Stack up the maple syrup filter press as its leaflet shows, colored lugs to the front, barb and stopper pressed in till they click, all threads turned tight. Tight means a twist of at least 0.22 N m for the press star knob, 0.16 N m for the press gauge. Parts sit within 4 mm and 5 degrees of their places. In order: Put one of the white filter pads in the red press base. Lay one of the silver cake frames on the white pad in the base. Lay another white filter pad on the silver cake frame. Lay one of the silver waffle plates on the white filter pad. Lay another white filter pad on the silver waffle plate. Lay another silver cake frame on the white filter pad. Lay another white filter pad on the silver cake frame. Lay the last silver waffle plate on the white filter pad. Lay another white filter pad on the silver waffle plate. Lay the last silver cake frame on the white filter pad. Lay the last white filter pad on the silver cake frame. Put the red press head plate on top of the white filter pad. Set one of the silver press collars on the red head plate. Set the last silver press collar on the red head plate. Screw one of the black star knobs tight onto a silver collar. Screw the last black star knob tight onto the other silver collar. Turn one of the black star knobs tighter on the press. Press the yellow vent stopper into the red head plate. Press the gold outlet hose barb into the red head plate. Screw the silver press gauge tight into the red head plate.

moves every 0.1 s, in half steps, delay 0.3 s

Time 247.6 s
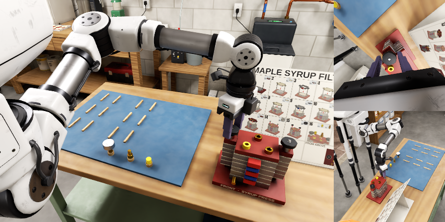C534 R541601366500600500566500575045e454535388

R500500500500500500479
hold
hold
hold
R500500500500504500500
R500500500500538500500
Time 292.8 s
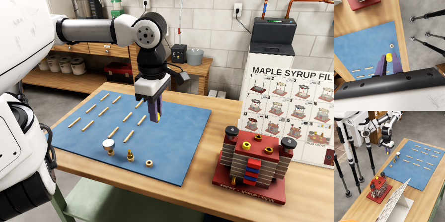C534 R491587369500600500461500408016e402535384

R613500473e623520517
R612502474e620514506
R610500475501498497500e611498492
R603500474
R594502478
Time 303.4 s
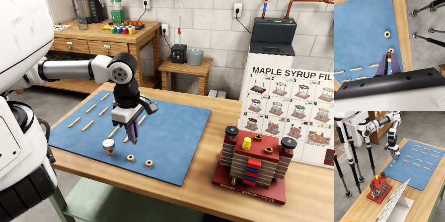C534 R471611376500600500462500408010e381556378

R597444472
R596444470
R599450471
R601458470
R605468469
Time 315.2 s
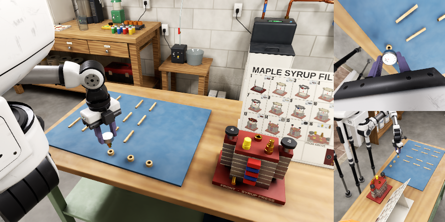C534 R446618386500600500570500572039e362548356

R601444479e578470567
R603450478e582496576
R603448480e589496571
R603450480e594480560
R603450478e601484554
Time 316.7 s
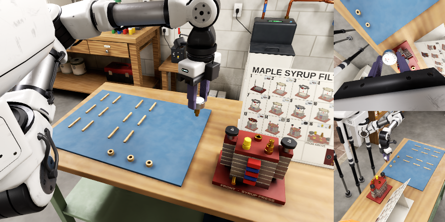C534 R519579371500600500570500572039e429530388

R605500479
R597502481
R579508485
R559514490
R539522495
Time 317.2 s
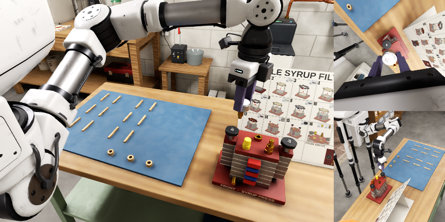C534 R549578365499600500570501572039e462531384

R522526496
R510520498
R503508501
hold
hold
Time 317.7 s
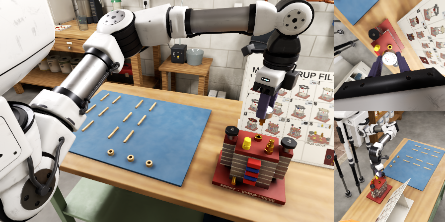C534 R559583363500600500570500572039e471534381

R500514500
R500530500
R500540500
R500536500
R500526500
R500516500
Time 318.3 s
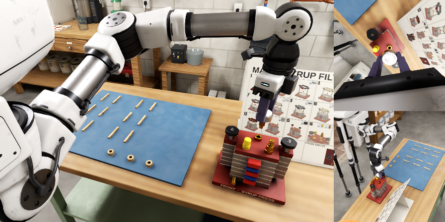C534 R559586363500600500570500572039e471535382

R498510501
R498510501e502512504
R500510500
R500508500
R500504500
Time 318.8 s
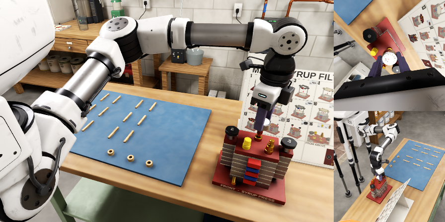C534 R559592363500600500570500572039e471538383

hold
hold
R500502500
R500506500501508502500
R500506500501544502500
R497506499501586502500
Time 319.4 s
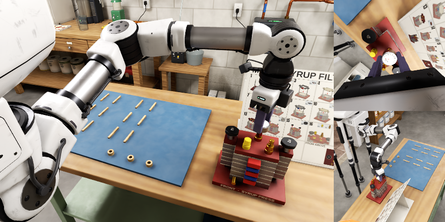C534 R559594363500600500570500572039e471539383

R498506501501610502500
R498506501501616502500
R498506501501616502500
R497506499501616502500
R497506499501616502500
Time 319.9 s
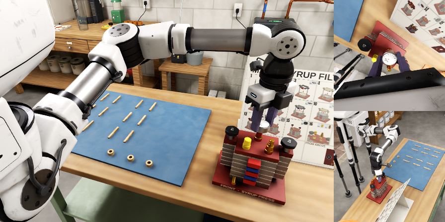C534 R559594363500600500595500531039e471542384

R497506499501616502500
R498506501502616504500e506524504
R498506501502616504500
R498506501502616504500
R497506499502618504500
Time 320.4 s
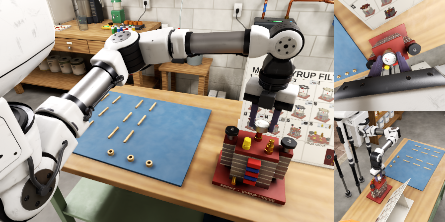C534 R559594363501600500578499438039e472546385

R497506499502618504500
R497506499502616504500
R498506501502616504500
R498506501501616502500
R497506499501618502500e502498499
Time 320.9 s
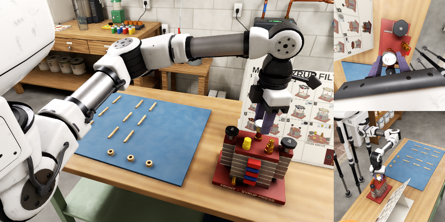C534 R559594363501600499480500402039e473551386

R497506499501616502500
R497506499501616502500
R497506499501616502500
R497506499501618502500
R497506499501618502500
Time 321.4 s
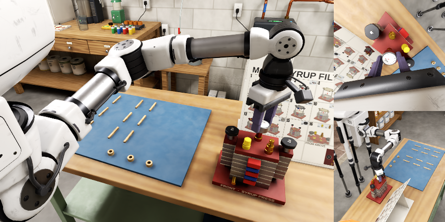C534 R559594363500600499411500455039e473552386

R497506499501616502500e499486498
R497506499501616502500
R497506499501616502500
R497506499501618502500
R497506499501618502500
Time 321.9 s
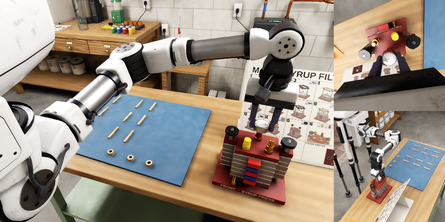C534 R559594363500600499414501551039e473553386

R497506499501610502500
R497506499501572502500
hold
hold
hold
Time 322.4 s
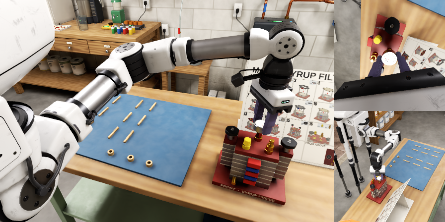C534 R559595363500600499495501600039e474554386

R500500500500500500500
hold
hold
hold
R500500500500500500510
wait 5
R500502500501484502500
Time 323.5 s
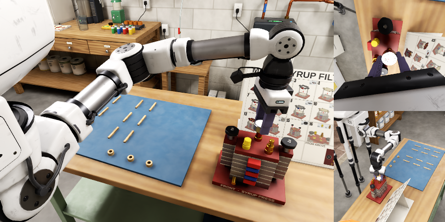C534 R559595363500600499507501600039e474554386

R498504501503442501500
R497504499502404499500
R497502499500386500500
R500502500499382498500
R502500499499382498500
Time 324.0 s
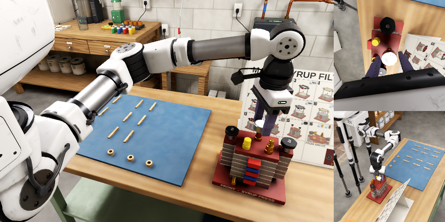C534 R559595363500600500492500600049e474553386

R500500500500382500500
R498498501500382500500
R500500500500382500500
R500500500501382497500
R500500500499380498500
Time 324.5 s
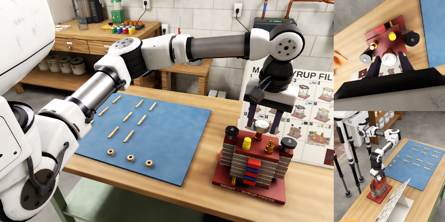C534 R559595363500600500411500546049e473550386

R500498500499380498500
R501498502499382498500
R500500500500382500500
R500500500500382500500
R500498500500382500500
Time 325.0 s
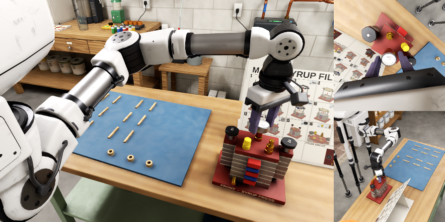C534 R559595363500600500415500447049e472546385

R500498500501382497500
R500498500501382497500
R500500500499382498500
R500500500499382498500e500486496
R500500500500382500500e501506502
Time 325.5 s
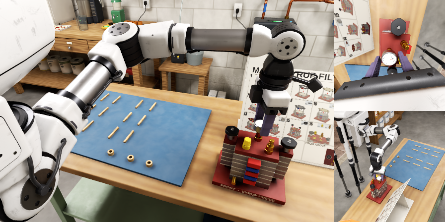C534 R559595363500600500501500400049e471540384

R500500500500382500500
R500500500500382500500e501496497
R500498500500382500500e503506501
R500498500499382498500
R500500500499382498500
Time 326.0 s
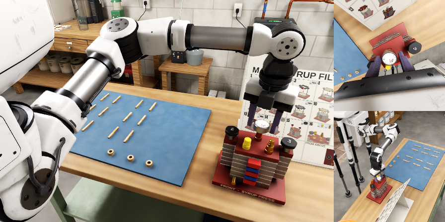C534 R559595363500600500586500449049e471538383

R500500500502380499500e499496498
R500500500500382500500e503504501
R500500500500398500500
R501500502500440500500
hold
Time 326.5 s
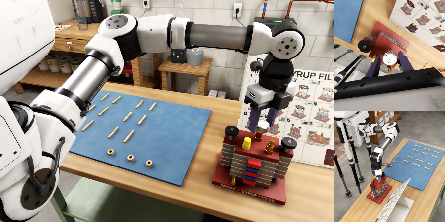C534 R559595363500600500588500547049e471537382

R500500500
hold
hold
hold
R500500500500500500477
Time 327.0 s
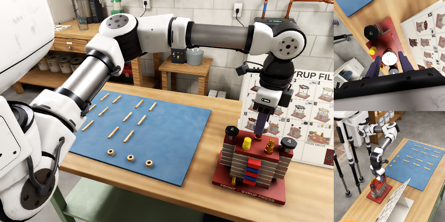C534 R559595363500600500557500582049e471536382

hold
hold
hold
hold
hold
R499500498500518500500
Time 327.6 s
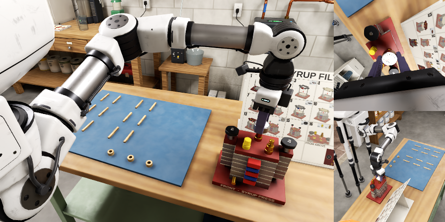C534 R559595363500600500557500582038e471536382

R499500498500560500500
R499500498500598500500
R499502498500616500500
R499502498501618502500e504530509
R499502498501618502500
R499502498499620503500
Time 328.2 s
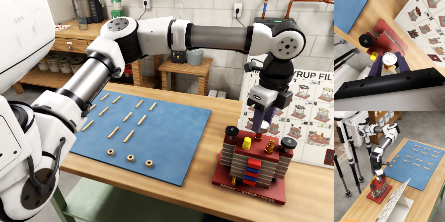C534 R559595363500600500592500540038e471539383

R499502498499620503500
R497502499499620503500
R497502499499620503500
R497502499501620502500
R497502499502618504500
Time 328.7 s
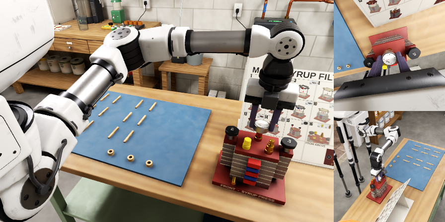C534 R559595363501600500587499451038e472544385

R497502499502618504500
R497502499502620504500e507522501
R497502499502620504500
R497502499502620504500
R497502499501618502500
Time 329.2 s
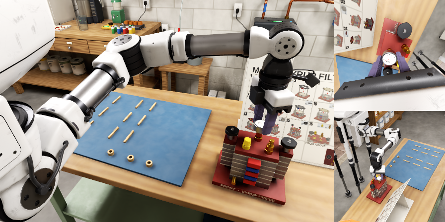C534 R559595363501600499503499400038e472548386

R497502499501620502500
R497502499501620502500e500498500
R498502501501620502500e497488499
R498502501501618502500
R498502501501618502500
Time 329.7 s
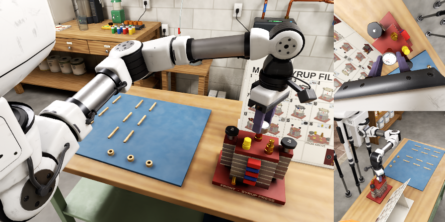C534 R559595363500600499411500455038e473552386

R498502501501620502500
R498502501501620502500
R498502501501618502500e499494498
R498502501501618502500e495482498
R498502501501618502500
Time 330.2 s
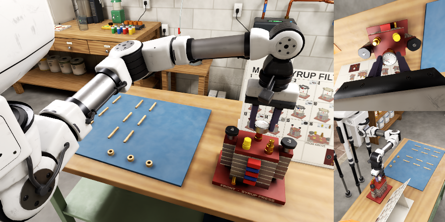C534 R559595363500600499410501544038e473552386

R498502501503618501500
R498502501501602502500
R500502500501560502500
hold
hold
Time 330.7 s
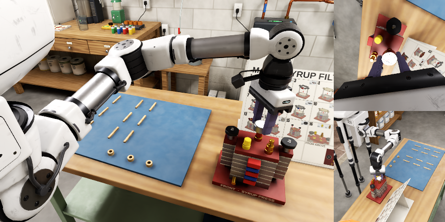C534 R559595363500600499490501600038e473551386

R498502501502500499511
hold
R498502501501500502500
hold
hold
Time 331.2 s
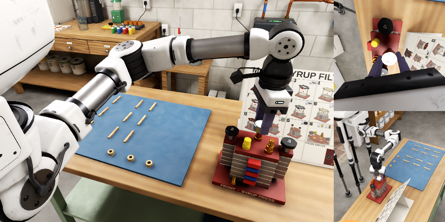C534 R559595363501600500507500600038e473552386

hold
R502500499502496499500
R502500499502462499500
R500500500500420500500
R500498500499390498500
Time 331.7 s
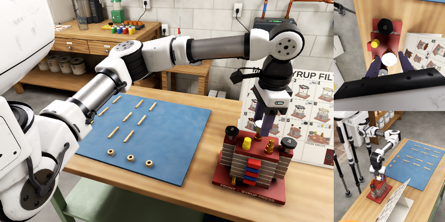C534 R559595363500600500507500600049e473552386

R500498500499382498500
R499500498499382498500
R500500500500382500500
R500500500500382500500
R500500500500382500500
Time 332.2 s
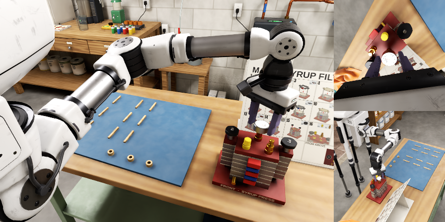C534 R559595363500600500436500577049e473550386

R500500500499382498500
R500498500501382497500
R500500500499382498500
R500500500499382498500
R501500502500380500500
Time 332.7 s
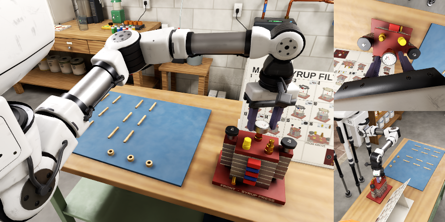C534 R559595363500600500401500485049e472546385

R500500500500382500500
R500500500499382498500
R500500500499382498500
R500498500502382499500
R500498500500382500500e502500499
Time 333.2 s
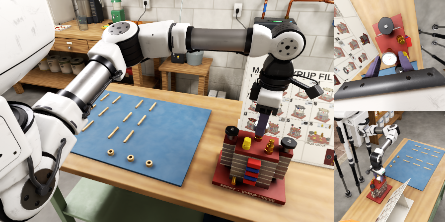C534 R559595363500600500471500404049e471539383

R500500500499382498500
R501502502499382498500e499506503
R500500500502382499500e501508502
R499500498500382500500
R500500500500382500500
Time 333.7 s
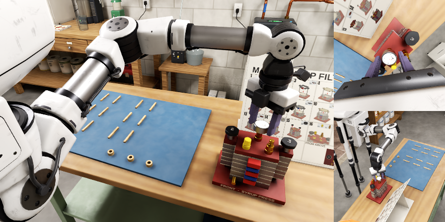C534 R559595363500600500559500419049e471538383

R500500500500380500500e500500500
R500500500501380497500
R500502500499382498500
R500498500500382500500e498480492
R500498500500384500500
